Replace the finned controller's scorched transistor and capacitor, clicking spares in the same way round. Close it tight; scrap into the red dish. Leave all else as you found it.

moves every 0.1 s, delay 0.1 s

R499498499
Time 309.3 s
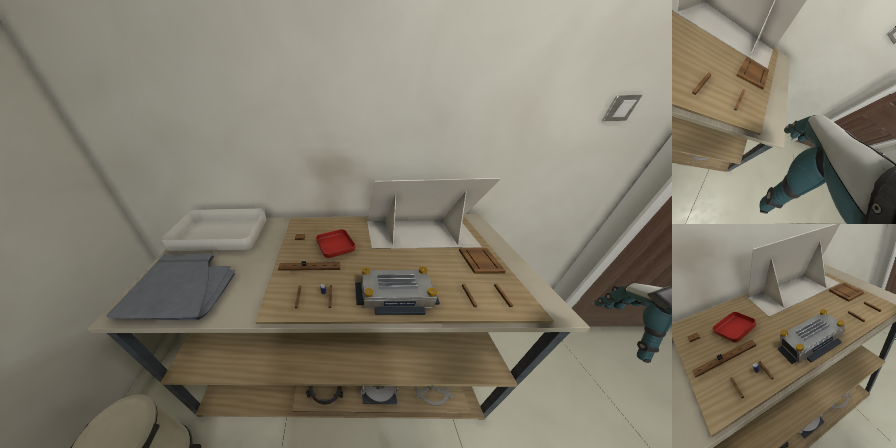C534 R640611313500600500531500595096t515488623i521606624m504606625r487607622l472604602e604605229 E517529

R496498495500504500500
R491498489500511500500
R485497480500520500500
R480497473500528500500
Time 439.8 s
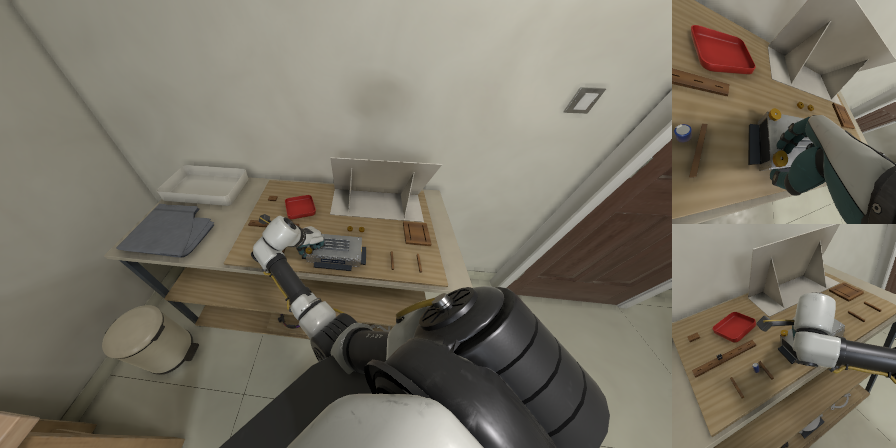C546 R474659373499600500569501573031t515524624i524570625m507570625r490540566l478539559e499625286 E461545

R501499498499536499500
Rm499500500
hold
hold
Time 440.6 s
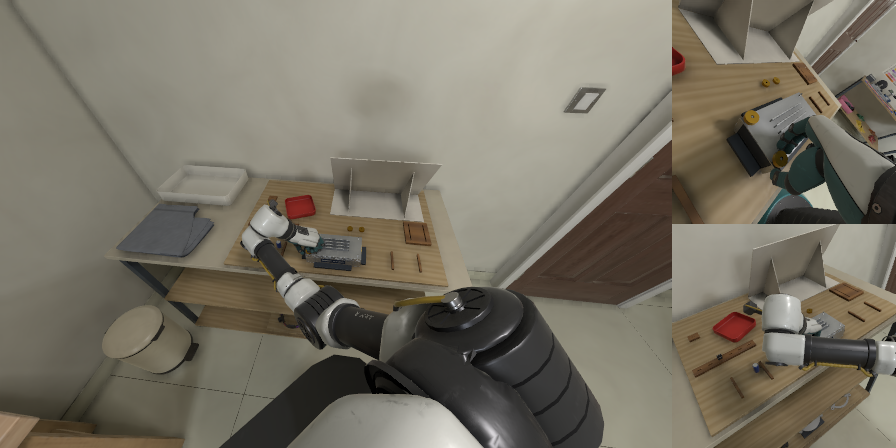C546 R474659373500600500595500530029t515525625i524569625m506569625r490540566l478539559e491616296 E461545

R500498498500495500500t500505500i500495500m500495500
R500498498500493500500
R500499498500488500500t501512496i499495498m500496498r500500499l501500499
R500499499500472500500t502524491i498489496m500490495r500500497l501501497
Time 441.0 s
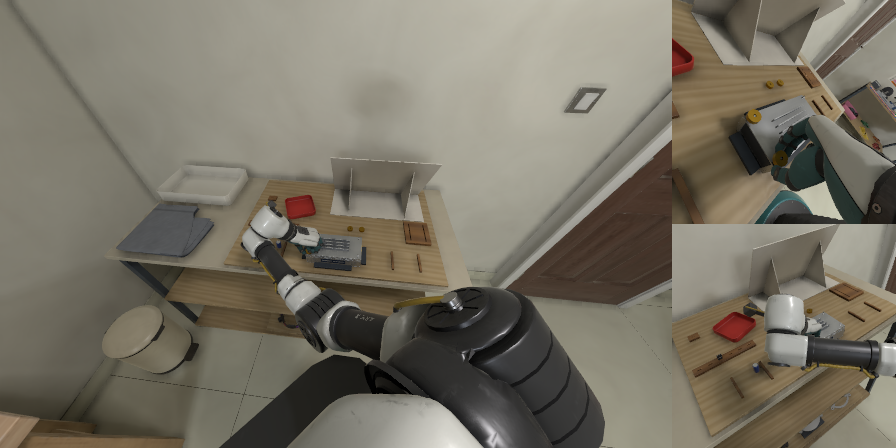C546 R474659373500600500593501537019t515529625i524564626m506563626r490540566l478539559e492618295 E461545

R499499499500456500500t503528488i498486494m500489494
R500498498501447500500t502526489i498486495r500500497l501500497
R500498499501445500500t503530487i498483494m499487494r500500497l500500498
R500498499501445500500t502522492i498487496m499491496l500500498
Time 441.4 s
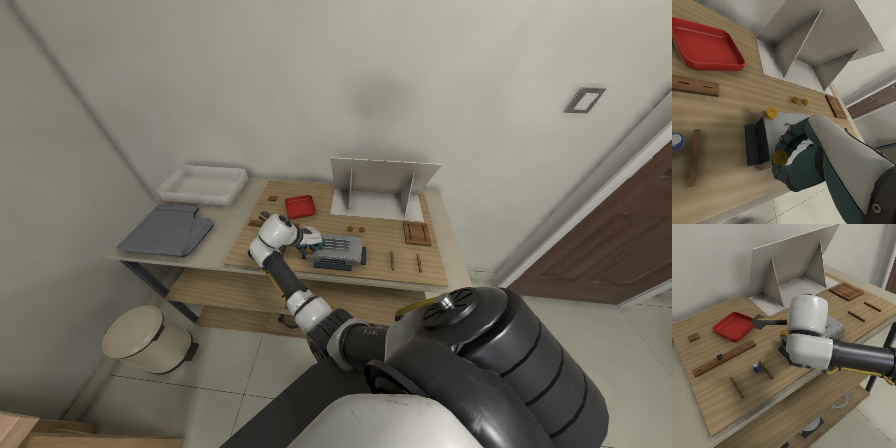C546 R474659373500600499563501578015t516532624i524563625m506562624r490540563l479540556e499625285 E461545

R500498499500445500500t502523491m500490496r500500497l500500498
R500498499500445500500t502525490i497485495l500501498
R500498499500445501500r500501497l500501498
R500498499500445501500t502523491i498486495m500491496l500501498
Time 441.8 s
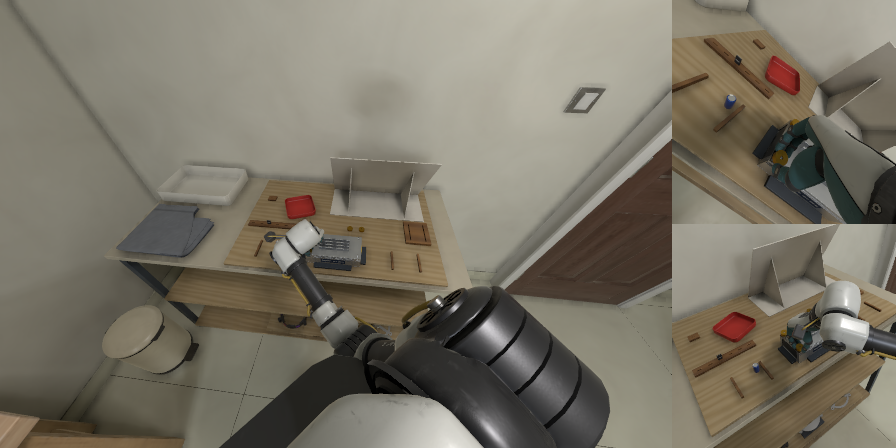C546 R474659373500600499492501600015t516532624i524563625m506562624r490540559l479540553e514631281 E461545

R500498499500445501500
R500498499500445500500m499490495r500501499l500501499
R500498499500445500500
R500498499500445500500
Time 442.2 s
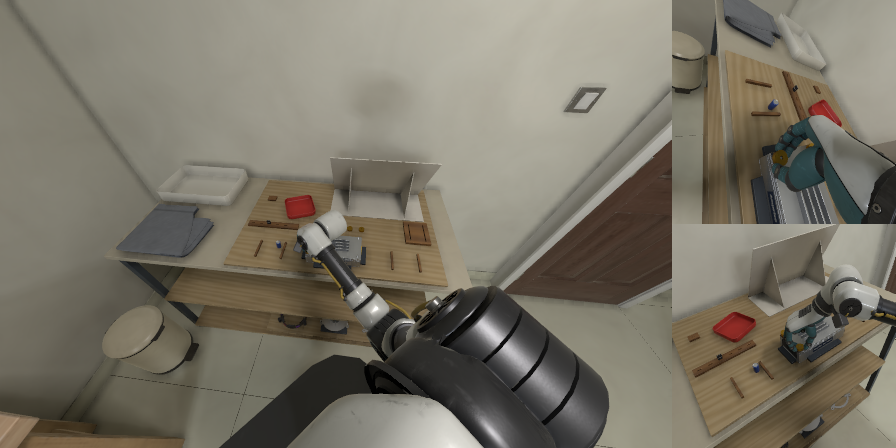C546 R474659373501600500419500559015t516532624i524563625m506562624r490541557l478541551e534627294 E461545

R500497499499446501500i497487495m500491496r499501499
R500497499499446500500
R500498499499445500500
R500498499499444500500t502525490i498485495m500490496r500501499
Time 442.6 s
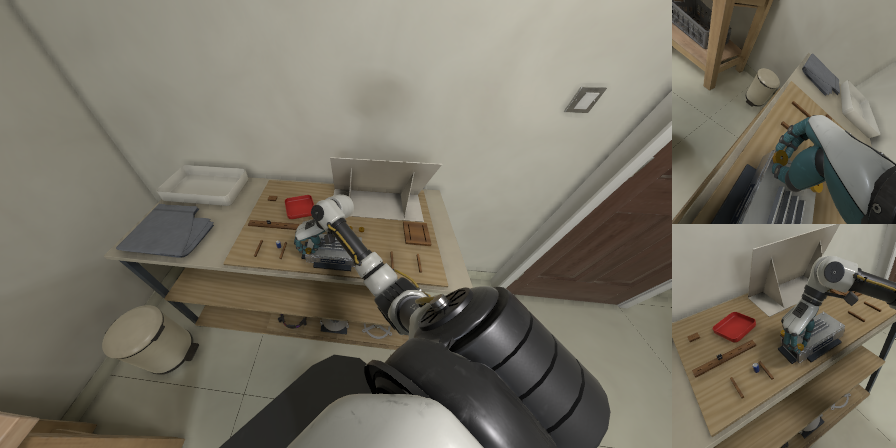C546 R474659373500600500400500498015t516532624i523564625m505562624r490542556l478542551e534621306 E461545

R500497499499448501500t502526489i498484494m500489495
R500497498500466501500t502527488
Rt501524491i498485495m500490496
Rt502525490
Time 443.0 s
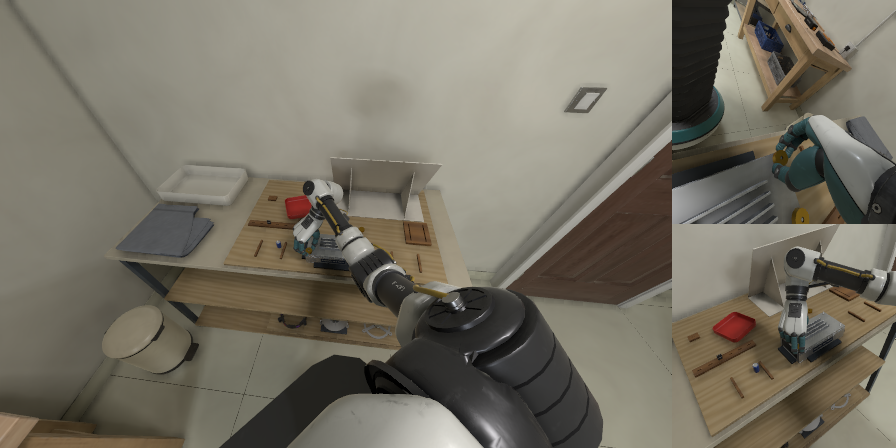C546 R475659373499600499423499437015t516532624i523563625m506561624r490543556l478542551e520611317 E461545

R500497498500500499500t501518493i499489496m500493497
Ri499488496
Rt501521492i498487496m500491496
Rt501519493i498488496m500492496
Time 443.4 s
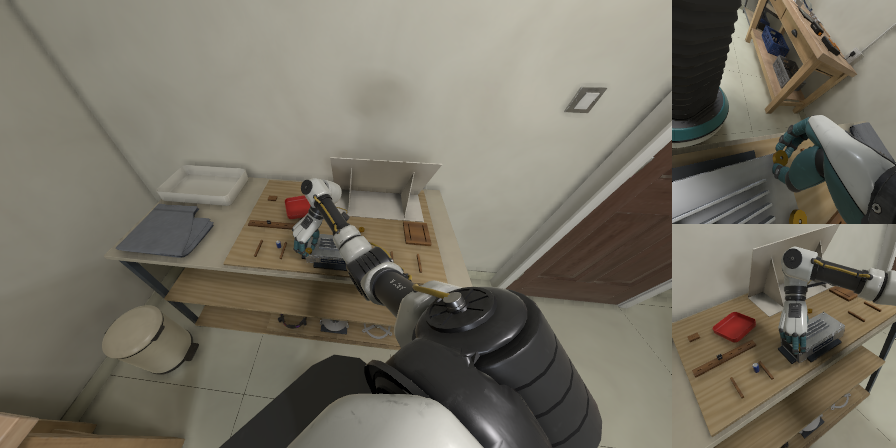C546 R474659373500600500424500435016t515532624i524563625m506562625r490543556l478542551e519611318 E461545

R500497498500501500500t501510497i499494498m500496498
R500497498500503500500t501500500i501500500m500500501
R500498499501515500500t500498500i500502500m500502500
R501498499501535500500t500497500i500504500m500504500
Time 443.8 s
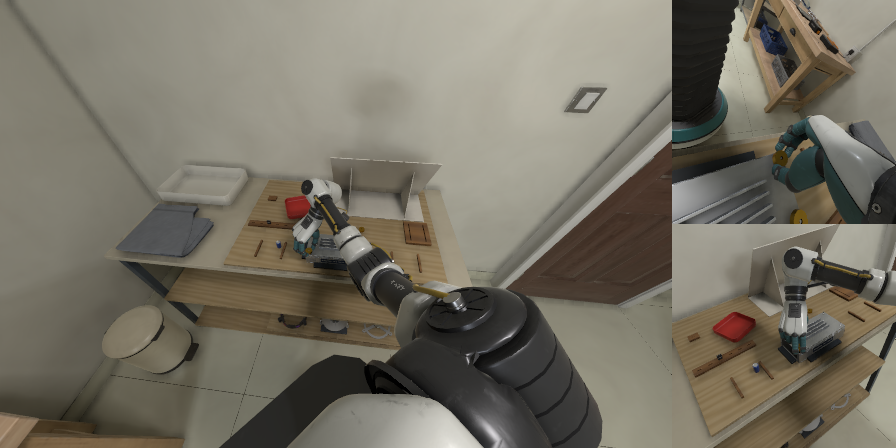C546 R474659372500600499422500438018t516530624i525564625m506563625r490543556l478542551e519611317 E461545

R501498498500550500500t500495500i499506500m500506500r500499502l500499501
R501498497500556500500t500495500m500505500r500497503l500500503
R500498498500556501500i500502500r500498506l500499504
R498499498501557501500r500499504l501497504
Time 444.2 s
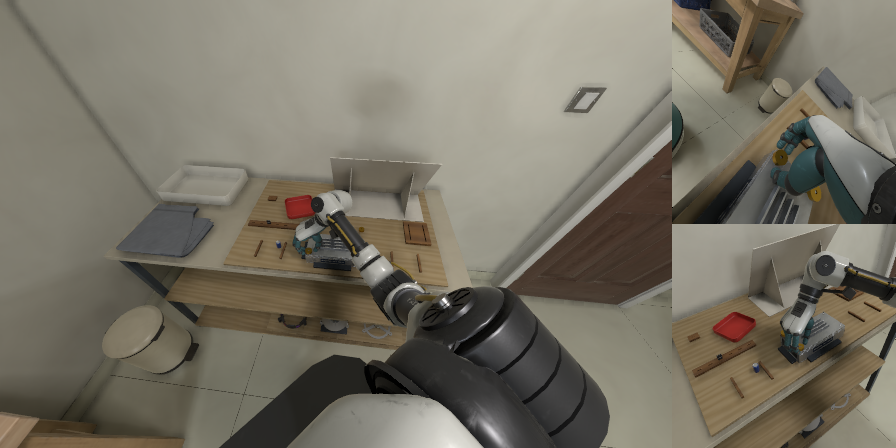C546 R475659373501600500400501499029t515525624i524570625m506569625r490541558l478541553e532620308 E461545

R498499498501557500500l501498505
R498499498501557500500r500500502
R499498499500557500500r500500502
R499499499500557500500r500500502l500500502
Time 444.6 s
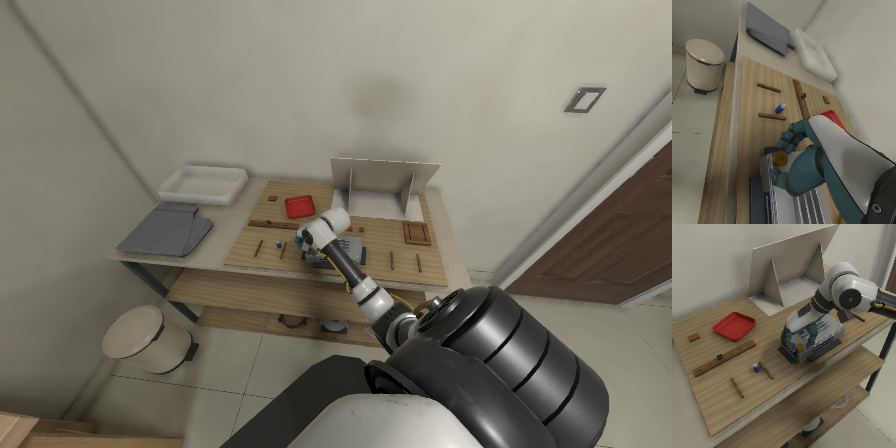C546 R474659372499600499428500570031t515524624i524570625m506569625r490540563l478539558e533629292 E461545

R499499499501557499500r500500502
R499499499501557498500r500500502
R499499499500556498500r500500502
R498499499500557499500
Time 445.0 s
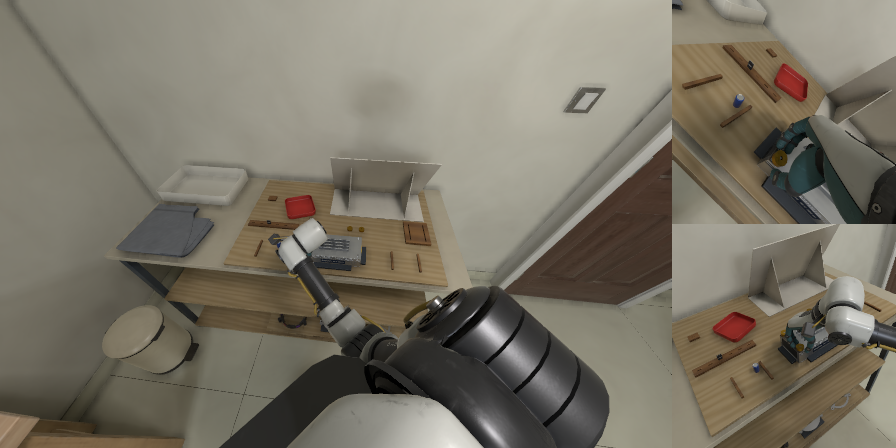C546 R474659373499600499498500600031t515524624i524570625m506569625r490540565l478539560e516631281 E461545

R498499499500557499500
R499498499500557498500
R499498500500557498500
R499498500500557499500
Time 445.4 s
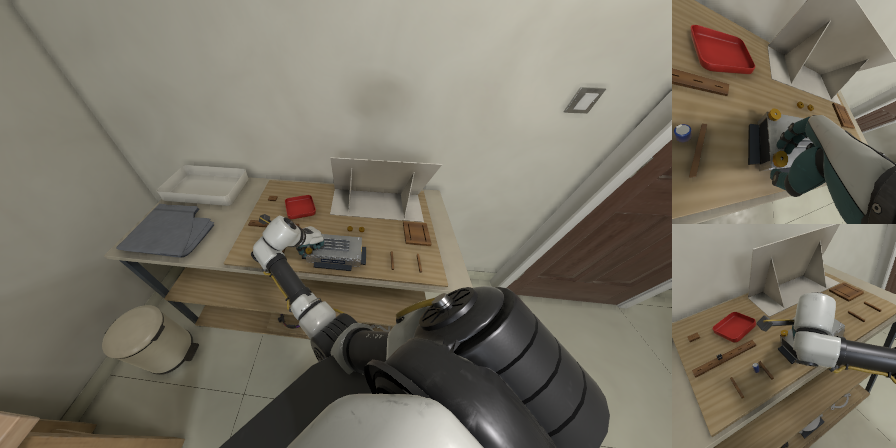C546 R474659373499600500569501573031t515524624i524570625m506569625r490540566l478539560e500626285 E461545

R500498498499546499500m500501501
R501498498499524499500
hold
R500497498500501500500
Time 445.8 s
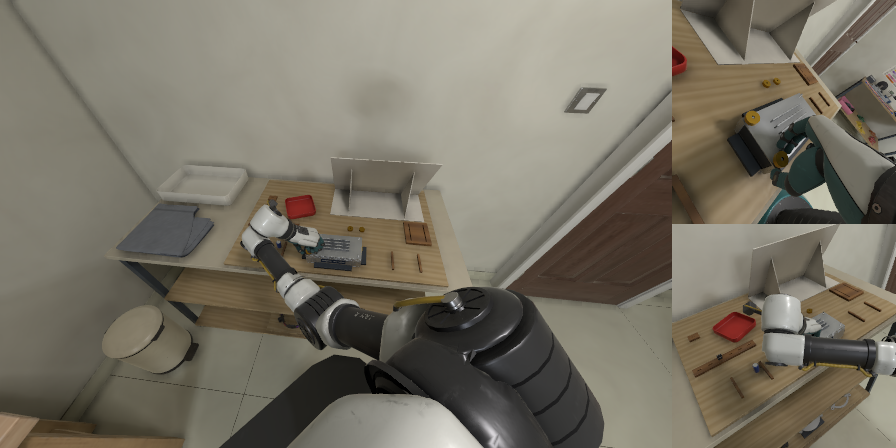C546 R475659372500600500595500530031t515524624i524570625m506570626r490540566l478539560e492617296 E461545

hold
R499498499
Rt500504501i500496501m500494500
R499499499500498500500t500509501
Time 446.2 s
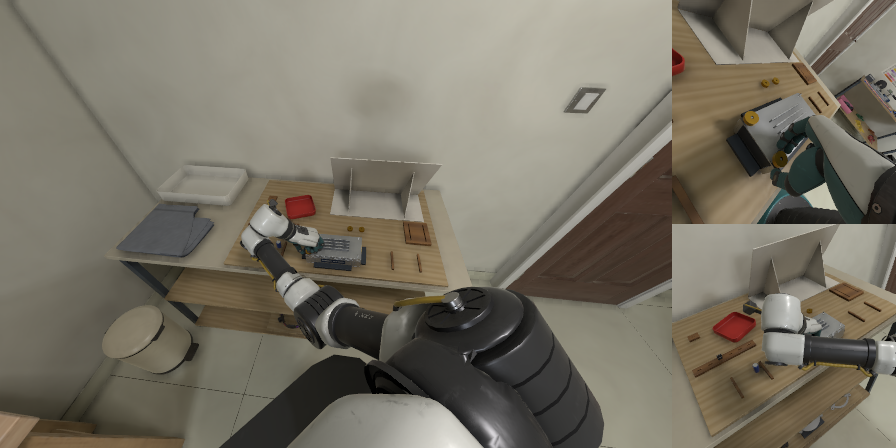C546 R474659373500600500596500529031t515524624i524570625m506570626r490540566l478539560e491616296 E461545

R500499499500497500500t500504500i500495500m500494500
R500499499500496500500t500505500i500494500m500495500
R500499499500495500500t500508497i499494498m500495498r500500499l501500499
R500499498500493500500t502522492i498489496m500490495r500500497l501500497
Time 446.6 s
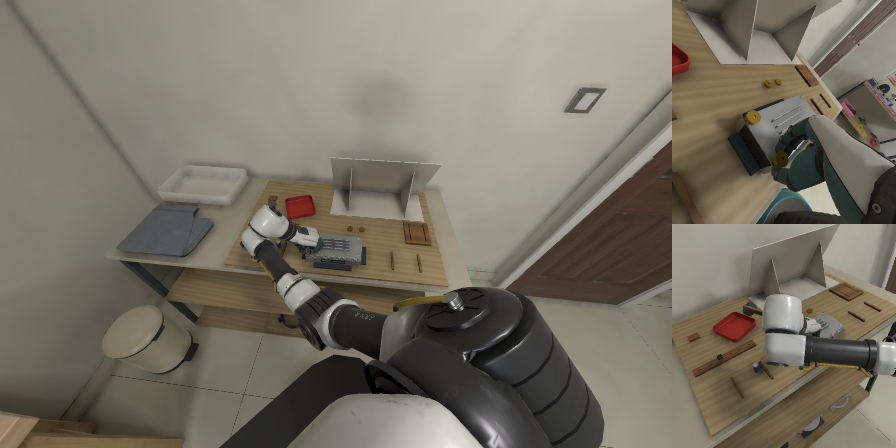C546 R474659373500600500594500533019t515529625i524563626m506564626r490540566l478539560e492617296 E461545

R499499498500488500500t503531487i497486495m499486493
R500498498500472500500t502525490i498489496m499488494r500500497l501500497
R500498498500456500500t501521492i499490496m500490495r500500497l501501497
R501498498501447500500t500520493
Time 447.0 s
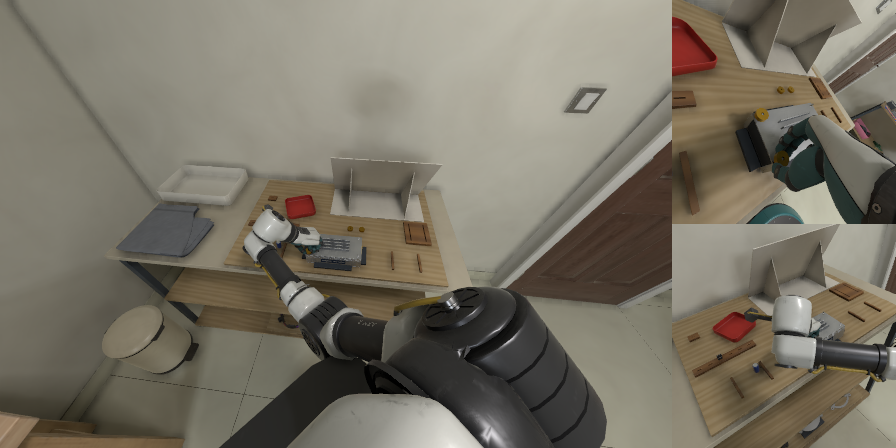C546 R474659372500600499582501558015t517532624i523562625m505563625r490540562l479539556e494620291 E461545

R501498499501445500500t500523491i498489496m500489495r500500497l500500498
R501498499501445500500t500525490i498488496m499487495l500500498
R501497499501445500500t501528488i497487495m499486494r500501497l500500498
R501497500500444501500t500527488l500501498
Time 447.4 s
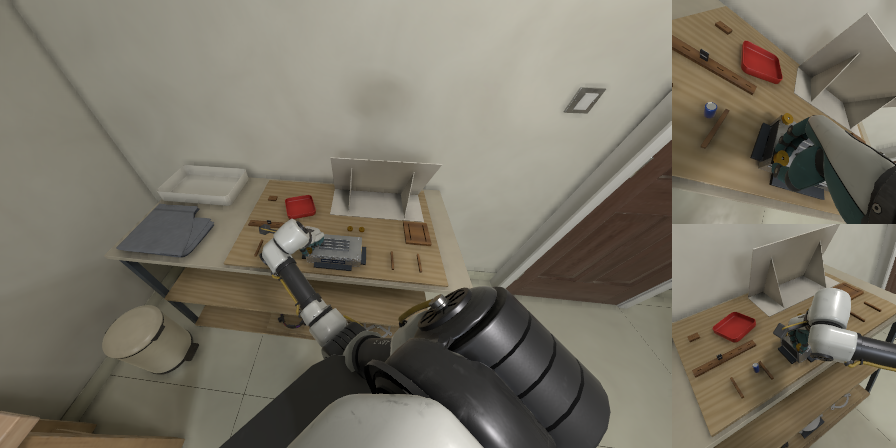C546 R474659373501600499521501598015t517532624i524561625m505563625r490540559l479540553e506629281 E461545

R501497500500444501500t500526489i498487496m500487494
R501497500500445501500
R501497500501445501500t499526489r500501499l500501499
R501498501500445501500
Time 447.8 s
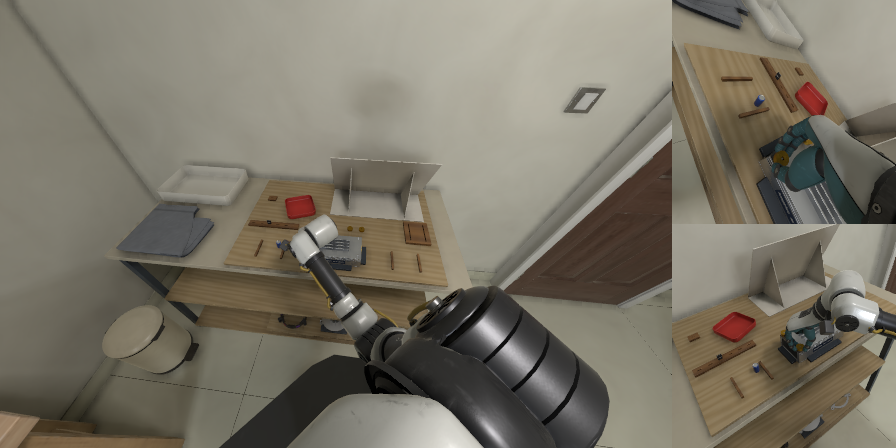C546 R474659373501600499448501585015t517532624i524561625m505563625r490541557l479541552e523631284 E461545

R501498501500444501500t499523491i498490496m500489495l500501499
R500497501500445500500t498522491r499501499
R500497501500444500500t498521492i498491497m500490496
R500497501499445501500r499501499
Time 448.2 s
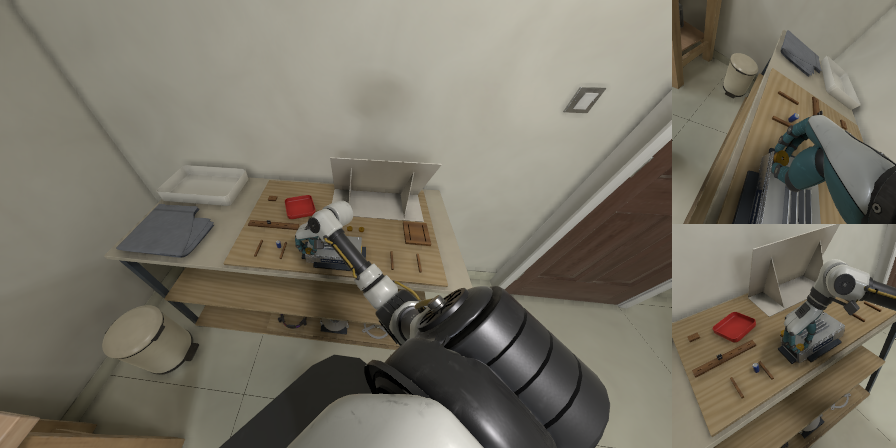C546 R474659372501600501403501525015t516532624i524561625m505563625r490542556l478542551e535626298 E461545

R500497502499445501500t499523491i498490496m500489495
R500497502499445500500
R499497501499448500500
R499497500499466500500t499525490i498488496m500487494
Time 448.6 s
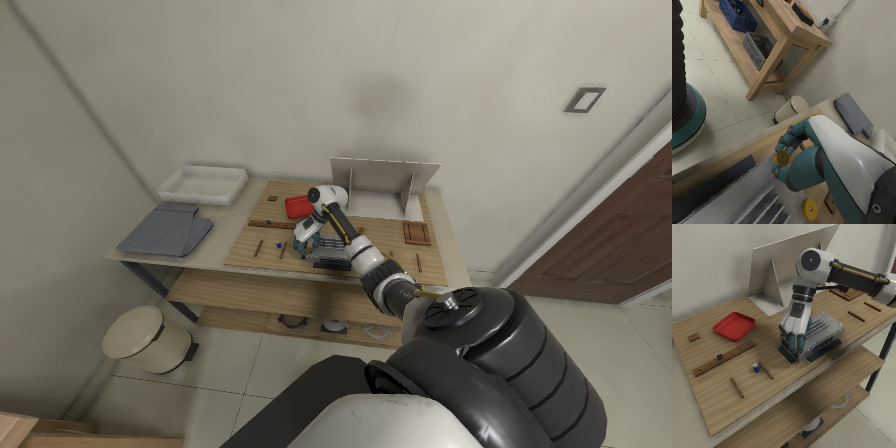C546 R474659373500600501412501453015t516532624i524562625m506563625r489543556l478542551e527616313 E461545

R499496499499485500500t499527489i498487496m500486494
Rt499528488
Rt499527488
R499497499500500500500t499524490i498490496m500487494
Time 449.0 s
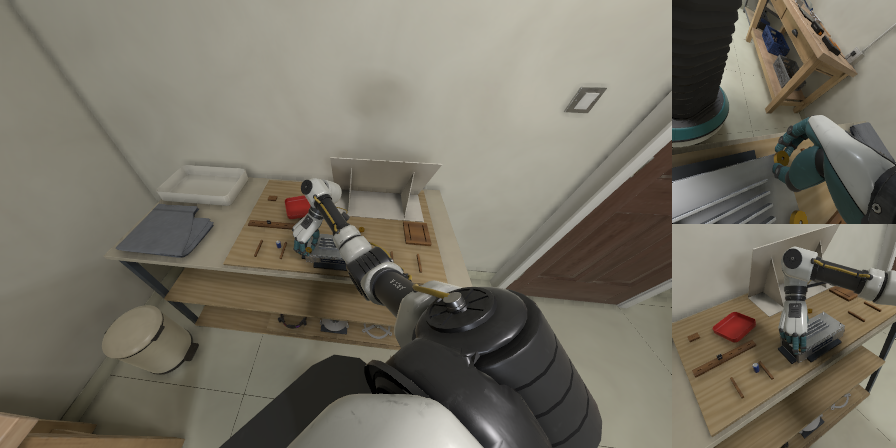C546 R475659373500600500424500435015t515532624i524561625m506563625r489543556l478542551e519611318 E461545

Rt499516495i498494498m500490496
Rt499518493i498493497
R499497499500501500500t499510497i499496499m500494498
R499497499500503500500t500501500i501500500m499500500
R500497499500516500500t500499500i501502500m500502500
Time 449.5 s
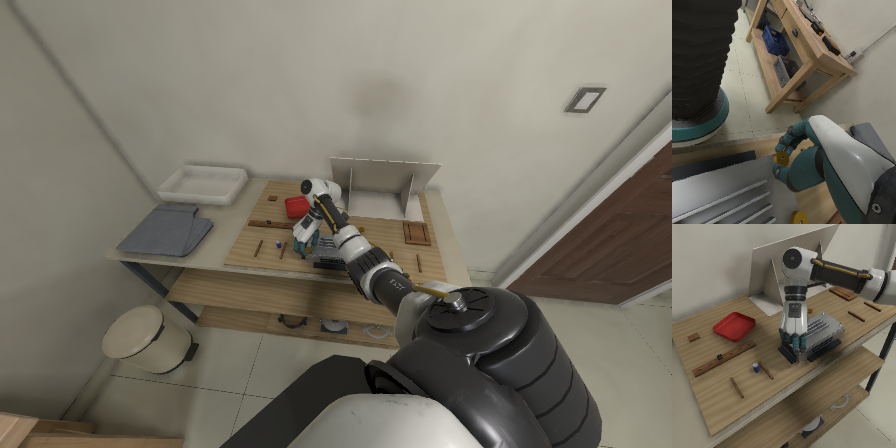C546 R474659373500600500424500435016t515531624i524561625m507564625r489543556l478542551e518610318 E461545

R500498499500535500500t500497500i500504500m500504500
R501499498500550500500t500494500i500506500m500506500r500499502l500499501
R501498497500556500500t500494500i499507500m500504500r500498506l501497503
R500498497500557500500t500496500i499504500r500499504l500499504
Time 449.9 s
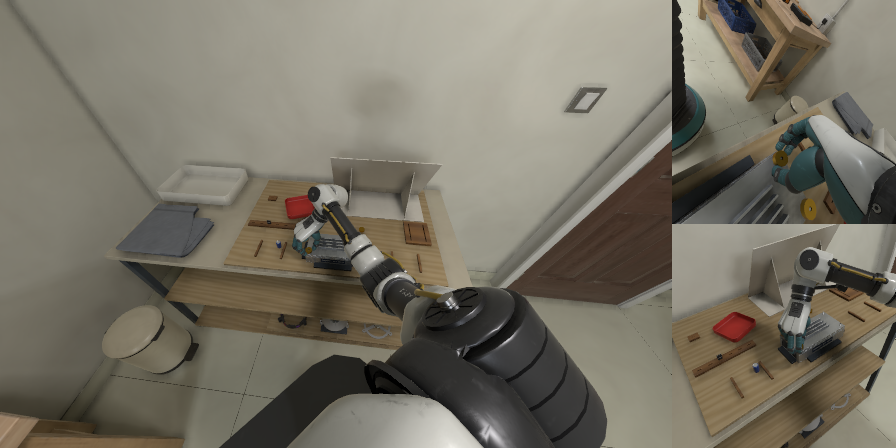C546 R475659373500600500402500479027t515526624i524567625m506569625r490542557l478541551e533620308 E461545

R499498498501557500500l501499503
R498499498501556500500r500499505l500501504
R499499498501557500500
R499499499500557500500r500499504l500500503
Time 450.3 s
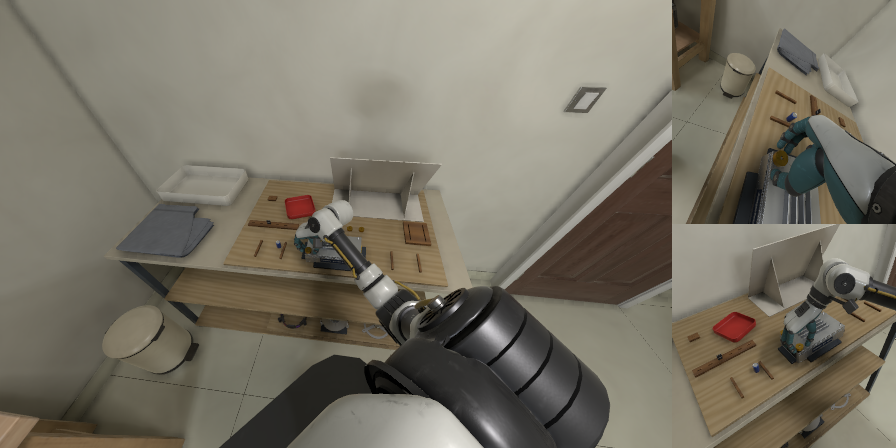C546 R474659373500600499416500554031t515524624i523570625m506570625r490540563l478540556e532629292 E461545

R500499499500557499500
R500500499500557499500r500500501
R499500499500557498500
R499500499500557498500l501500501
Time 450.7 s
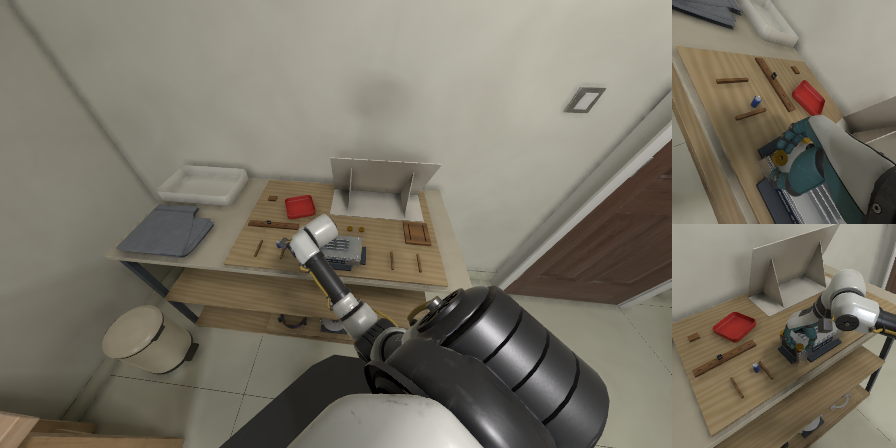C546 R474659373498600499478501598031t515524624i523570625m506570625r490540566l478540558e516631281 E461545

R498499499500557498500
R499499499500557498500l501499501
R499498499500557498500
R499498499500557498500
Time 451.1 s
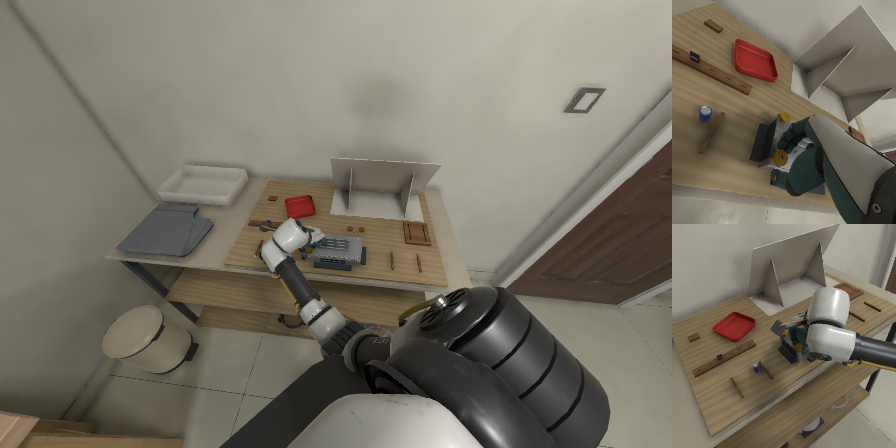C546 R474659373499600499545501589031t515524624i523570625m506570625r490540566l479540559e503628283 E461545

R499498499500557499500
R500498499499546499500
R501498499499524499500
R500497498500508499500
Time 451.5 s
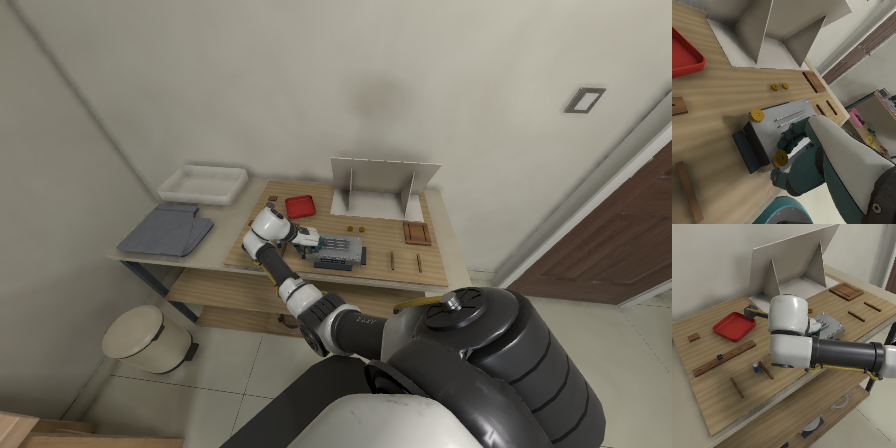C546 R474659373499600500593501536031t515524624i523570625m506570625r490540566l479539560e492618295 E461545

R500498497
R500498498500500500500
Rt500505500i500496500m500495500
R500499499500498500500t500509500i500491500
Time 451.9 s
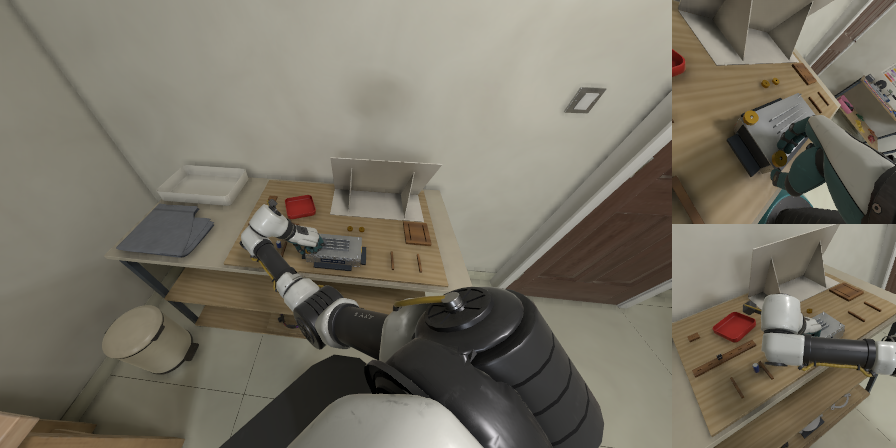C546 R474659373500600500596500530031t515524624i523570625m506570625r490540566l479539560e491616296 E461545

R500498499500497500500t500504500i500494500m500495500
R500498498500496500500t500503500i500496500m500495500
R500498498500495500500t501505499m500498499
R500499498500493500500t502519494i499492497m499493496r500501498l500500498
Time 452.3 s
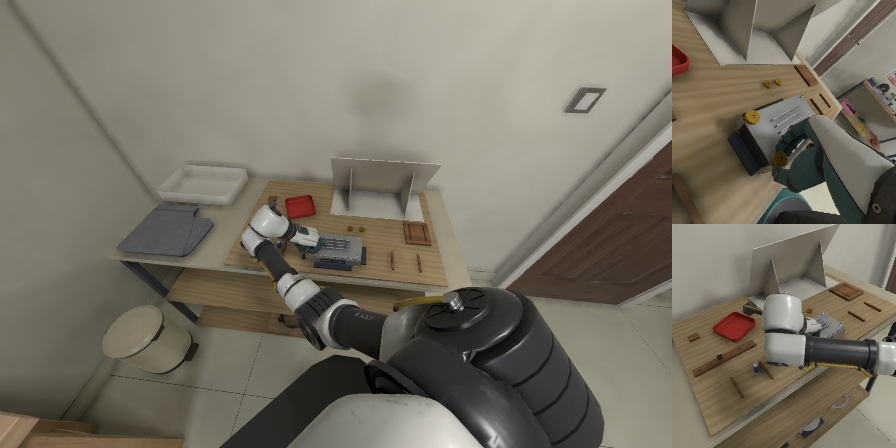C546 R474659373500600500594500533020t515529624i524564625m506564625r490540566l479539560e492617295 E461545

R500498498500488500500t504530488i498486495m499488494r500500497
R500498499500472500500t504531486i498484494m499487494l501500497
R500498499500456500500t503528488m500489496r500500497l501501497
R500498499501447500500t502521493i498487496m500493498r500500497
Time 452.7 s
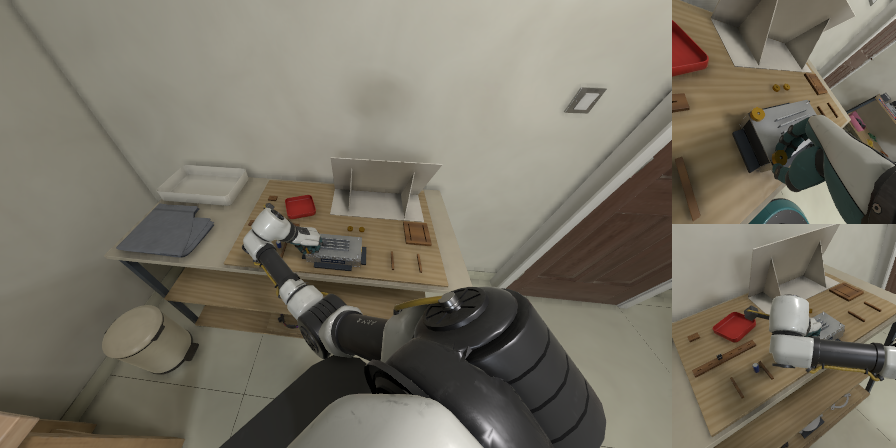C546 R474659372500600499586501551015t515532623i524564625m505560623r490540564l479539557e494620291 E461545

R500498499501445501500t503524491i497485495m500491497r500500497l500500498
R500498499500446501500t503527489i497484494m500489495r500500497l500500498
R500498499500445500500t504529488i497482494m500487495l500500498
R500498498501445500500t503527489m500488495r500501497l500501498
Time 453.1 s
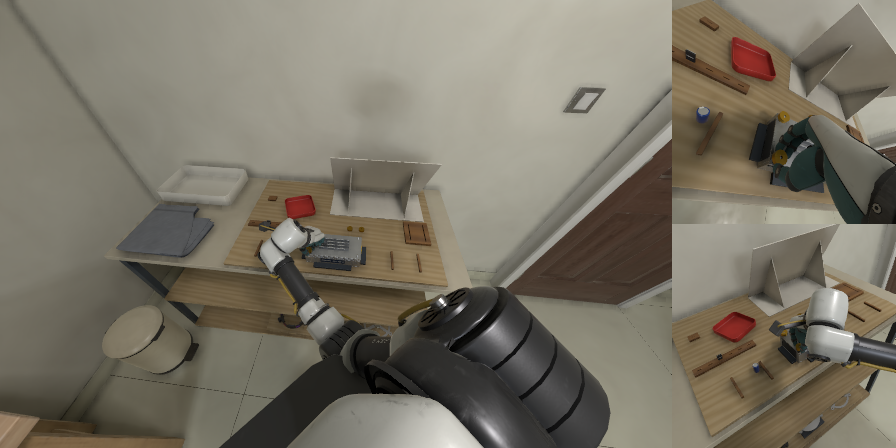C546 R474659373499600499529501596015t515533624i524564625m506561624r490540560l479540554e506629282 E461545

R500498498501444500500t503523491i498485495m500490496l500501498
R500498498500445500500t502522492
R499498498500445500500t502521492i498485495m499491496r500501499l500501499
R499498498499445501500t502520493i497486496m499491497l500501499
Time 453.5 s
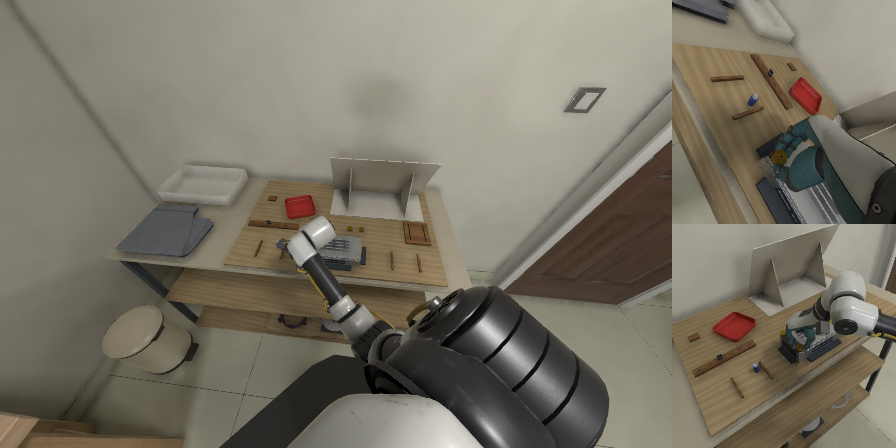C546 R474659373501600500447500585015t514532624i524563625m507561624r490541557l478541552e527631287 E461545

R500498498499445501500t503519494i497487496m499492497r500501499
R500498499499445500500i498488496m500493497r500502499
R500498499499445500500t503518494
R500498499499445500500t503516495i499489497m500494498
